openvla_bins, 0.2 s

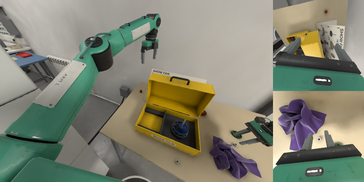R 601 279 531, -47 64 60, 11 -64 76, 38. L 87 -220 634, 0 77 64, 73 -44 53, 110. Base. Camera 631, 0 -77 -64

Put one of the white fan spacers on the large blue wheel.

135 135 130 128 128 128 88 128 128 128 128 128 128 255 128 128 128
